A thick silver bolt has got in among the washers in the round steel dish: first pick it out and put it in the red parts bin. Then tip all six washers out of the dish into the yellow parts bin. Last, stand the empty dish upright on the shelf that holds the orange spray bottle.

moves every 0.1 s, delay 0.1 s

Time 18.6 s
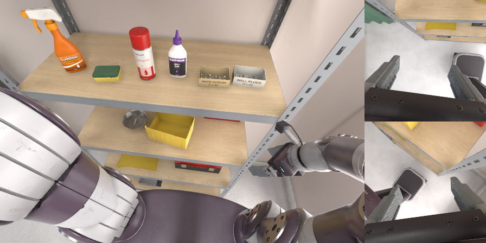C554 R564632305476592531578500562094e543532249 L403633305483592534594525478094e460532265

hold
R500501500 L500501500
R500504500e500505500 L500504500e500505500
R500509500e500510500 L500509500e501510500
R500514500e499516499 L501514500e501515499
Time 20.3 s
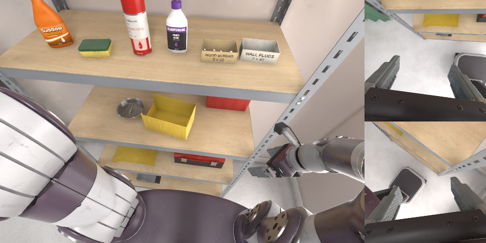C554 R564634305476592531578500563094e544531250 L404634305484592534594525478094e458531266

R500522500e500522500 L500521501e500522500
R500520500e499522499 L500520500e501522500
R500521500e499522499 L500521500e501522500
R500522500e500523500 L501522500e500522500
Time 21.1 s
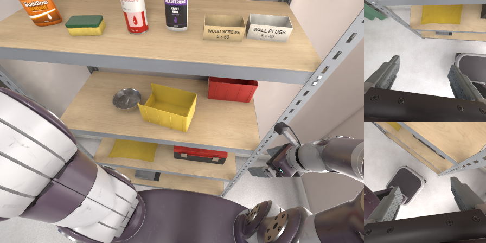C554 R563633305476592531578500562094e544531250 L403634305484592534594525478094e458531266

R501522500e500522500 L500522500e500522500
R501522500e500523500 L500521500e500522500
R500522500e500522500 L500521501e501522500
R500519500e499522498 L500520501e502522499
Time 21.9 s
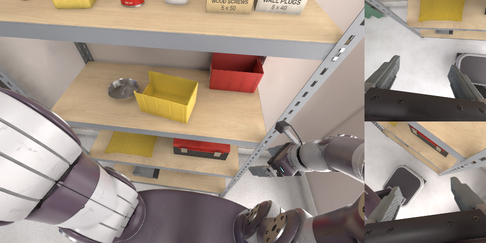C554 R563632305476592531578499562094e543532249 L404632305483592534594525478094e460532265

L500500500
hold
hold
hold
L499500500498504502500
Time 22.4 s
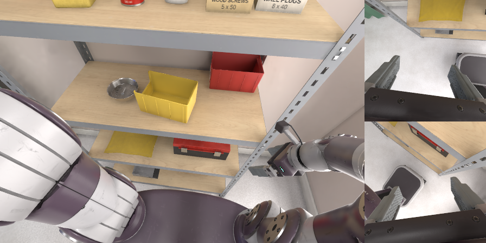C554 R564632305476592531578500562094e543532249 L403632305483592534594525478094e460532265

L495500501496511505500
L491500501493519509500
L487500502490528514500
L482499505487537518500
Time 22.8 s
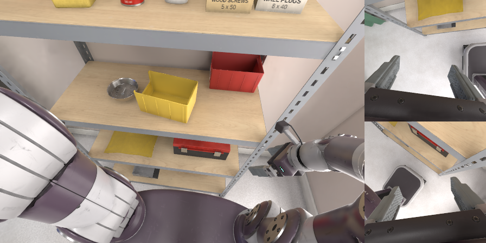C554 R563632305476592531578500562094e543532249 L401632306481593531585531457094e458532265

L478498509484545521500
L475496514481552524500e484498509
L472494520479558527500e483498511
L471491529477565530500e483499513
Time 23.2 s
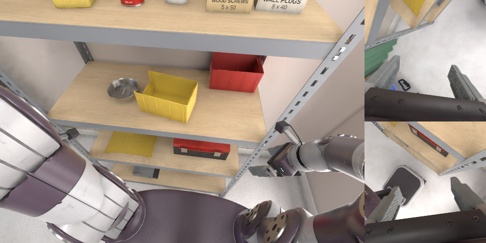C554 R564632305476592531578500563094e543532249 L391632310471592525525533409094e453532268

L472489538475571533500e484501515
Re498504498 L475486548474575535500e484502517
L481485558474578537500e485503519
L490486565473579540500e486504521
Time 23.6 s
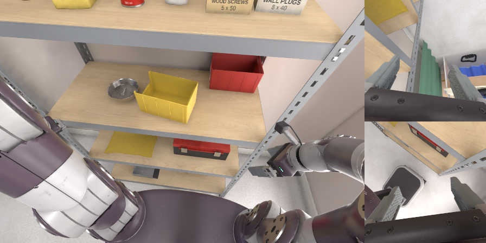C554 R563632305476592531578500562094e543533249 L379627331457583534418479447094e444533276

L501486571474580543500e487504523
R501500500 L513488575475580544500e488505524
L524490574477579545500e490507524
L534493569481576545500e493507524
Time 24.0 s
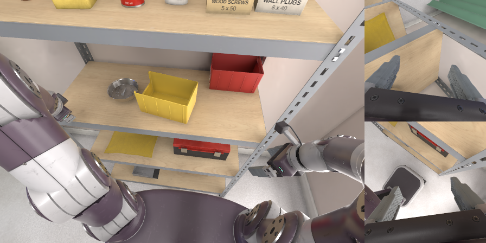C554 R564633305476592531578499562094e543533249 L382623357458574553442433546094e440535284

L542496562484573544500e495508523
Re500501500 L547499555488569543500e497508523
L551503546491564540500e498509521
L551504538494559537500e500509519
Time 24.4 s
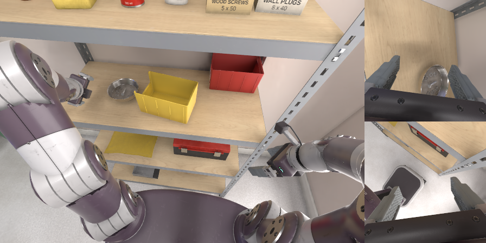C554 R564633305476592531578499562094e543533249 L400623382480568571553447566094e438538294

L547506528496552532500e501508517
L542506520498545527500e501507515
L535506514499537522500e501505513
L528505509500529517500e501504510
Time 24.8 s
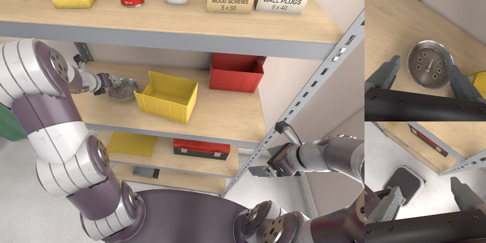C554 R564632305476592531578500562094e543533249 L420627394504569572599489504094e438542303

L519504506501520511500e501503507
L511502502501511506500e500502504
hold
hold
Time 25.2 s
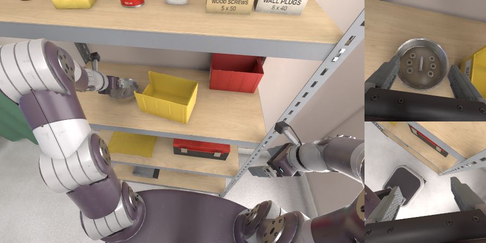C554 R564633305476592531578500562094e543533249 L425628396511569571599501484094e439543305

hold
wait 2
L500498499
hold
hold
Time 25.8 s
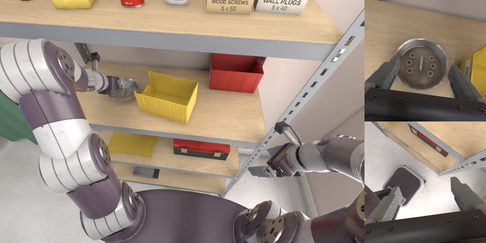C554 R564633305476592531578500562094e543533249 L425628396511569571599500485094e439543305

L500500499500500500460
L500504501500501500460
L500510504500501500460
L500517506500501500469
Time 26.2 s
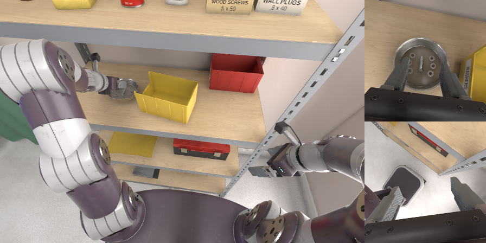C554 R564633305476592531578500562094e543533249 L425629396511569571599500484054e438543306

L500521508500501500500
L500522508500501500500
L500522506500501500500
L501520504500501500500
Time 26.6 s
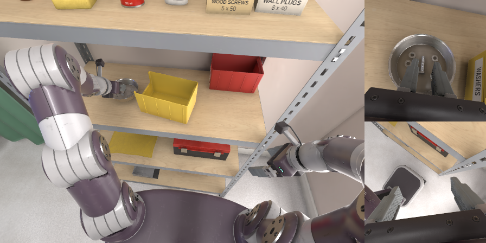C554 R564633305476592531578500562094e543533249 L425638399513570571598500483028e436548312

L501517503
L501514501
L500509501
L500505499
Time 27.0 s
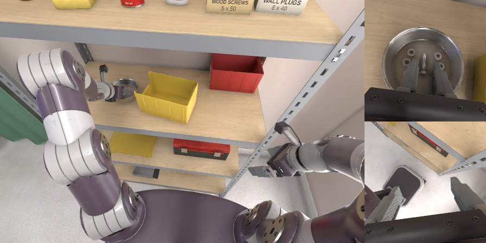C554 R564633305476592531578500562094e543533249 L425646401513570570598500482028e435553316

L500501499
hold
hold
L501499499500500500472
hold
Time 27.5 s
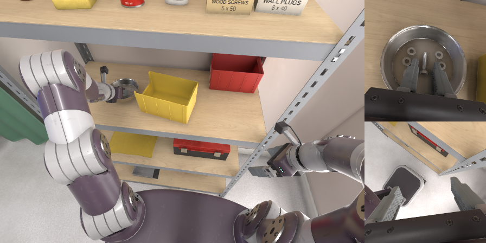C554 R564633305476592531578500562094e543533249 L425647401513570571598500482026e434554317

hold
L500499499
L500495499
L501489499
L502480498
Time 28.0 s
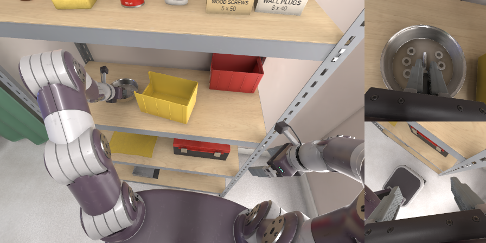C554 R564633305476592531578500562094e543533249 L425646401513570570598500482014e435553316

L504472496
L505469495
L505473494
L504481496
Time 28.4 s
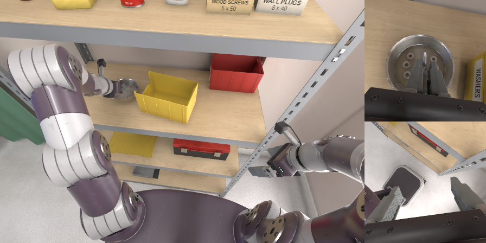C554 R564633305476592531578500562094e543533249 L427635400513570571598500482014e437546310

L502491498
hold
hold
hold
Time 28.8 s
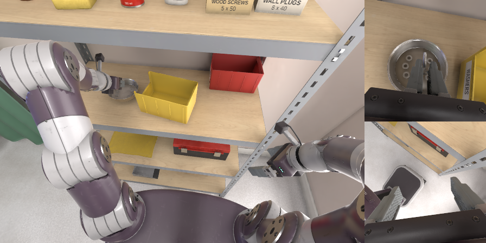C554 R564633305476592531578500562094e543533249 L427632399513570570598500482014e438545309

L499499500502502498500
L498499501503505497500
L497500503506508495500
L496500505507510494500
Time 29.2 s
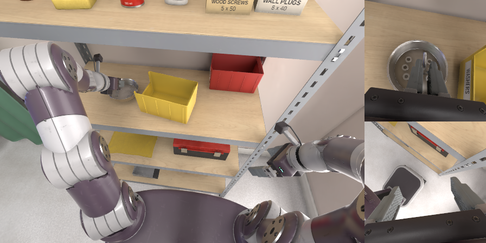C554 R564633305476592531578500562094e543533249 L426632400520566572597497476014e435547310

L498501509509512492500
L500501512510513492500
L503501516511513492500
L507500519510513493500
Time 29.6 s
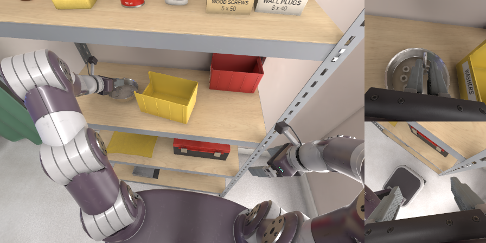C554 R564633305476592531578500562094e543533249 L426632404538555574591491460014e429553315

L513499523510514494500
L520497526509515495500
L528495528508514496500
L535492529507514498500
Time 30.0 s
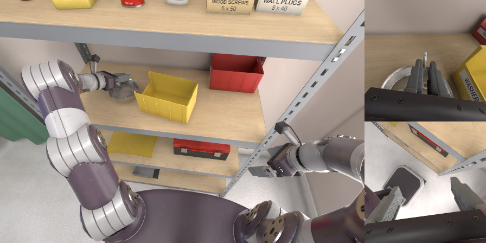C554 R564633305476592531578500562094e543533249 L434632416559541569578490439014e424567326

L540488529505513500500
L543485527504512502500
L546482525504510503500
L547480522503509503500
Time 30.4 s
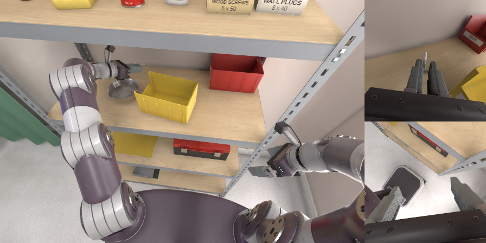C554 R564633305476592531578500562094e543533249 L451627427570538560566495425014e430574334

L548479519503509503500
L549480516504508503500
L551481512504507502500
L552482509504507502500
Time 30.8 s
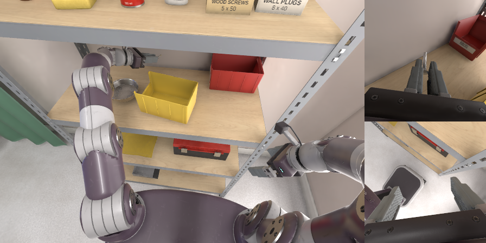C554 R564633305476592531578500562094e543533249 L471620434575539553557501418014e440578338

L553483506504507502500
L554486504504507502500
L555488501504507502500
L555492499505506502500
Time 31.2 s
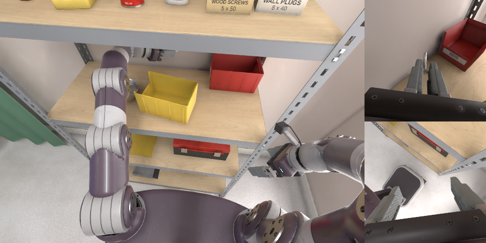C554 R564633305476592531578500562094e543533249 L490615437579539547549507413014e447581341

L554495497505506502500
L553499496505506502500
L552506495504506502500
L550512493503506501500
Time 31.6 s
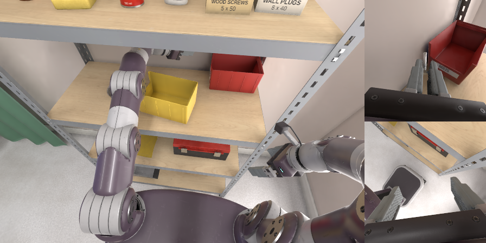C554 R563633305476592531578500562094e543533249 L512614436582539542540514410014e458584342

L545516493503505501500
L539518493503504501500
L530517493502503501500
L520514495501502501500
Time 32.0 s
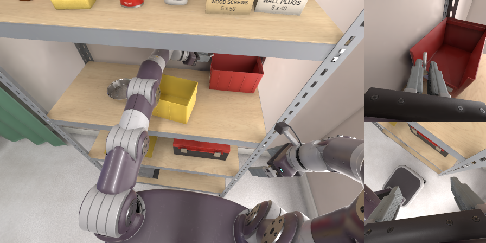C554 R563633305476592531578500562094e543533249 L531622433584539538533518407014e467592343

L510508496
hold
hold
hold
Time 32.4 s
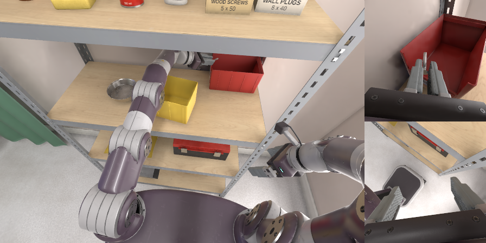C554 R563633305476592531578500562094e543533249 L534625432584540537532519407014e470595344

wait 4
L501500497501500502500
L505502495501501504500
L509506493502501506500
L512512493502502507500
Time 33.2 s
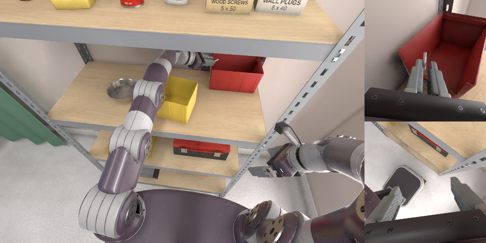C554 R563633305476592531578500562094e543533249 L536626431582543537530522407014e472593343

L513517493501502506500
L512520494500502504500
L509517496500502502500
L505513497500502501500
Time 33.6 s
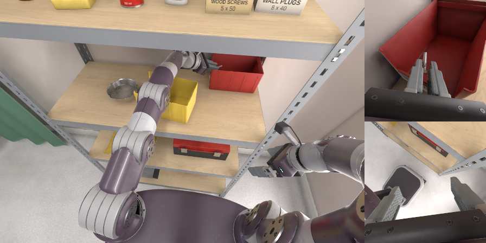C554 R563633305476592531578500562094e543533249 L541634429580549535526524407014e475596343

L502506498
L501501498500500500510
hold
hold
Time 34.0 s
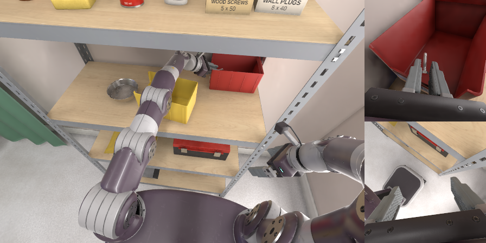C554 R563633305476592531578500562094e543533249 L542636429580549534525524406025e476601343

hold
hold
hold
hold
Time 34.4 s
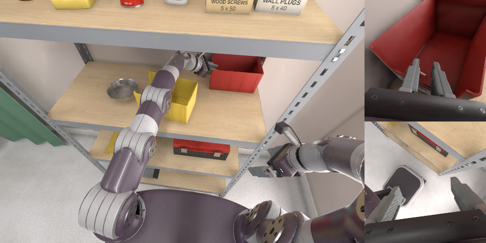C554 R563633305476592531578500562094e543533249 L542636429580549534525524406024e476600343

hold
L495496500
L490493501
L484488501
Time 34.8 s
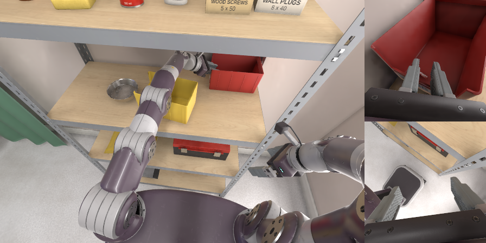C554 R563633305476592531578500562094e542533249 L541635429580549534525524406024e475600343

L479484502
L472480503501499500500
L466479503501499501500
L459477502500499501500
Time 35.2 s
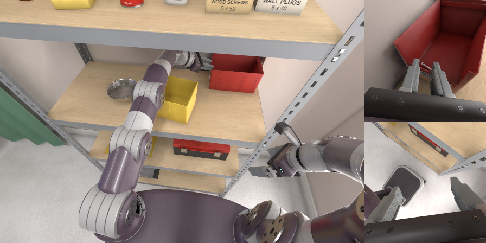C554 R563633305476592531578500562094e543533249 L532629431580549535526525407024e471595343

L453478502
L449481501500499501500
L447485500500499502500
L444490498500499502500
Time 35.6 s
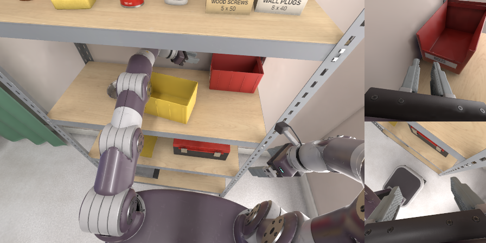C554 R563633305475592531578500562094e543533249 L512620432579550537527526407024e461586343

L444495497499499502500
L444500495499499502500
L444503494500500502500
L444506491499500502500
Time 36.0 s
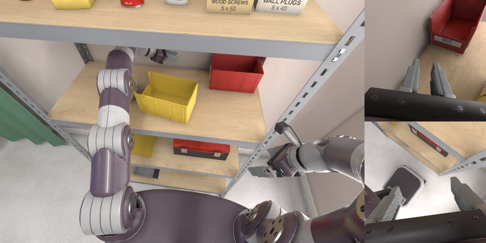C554 R563633305476592531578500562094e543533249 L489619431577552537528526407024e450582341

L444507490499500503500
L445508487499500503500
L445509485499500503500
L447509483498500503500
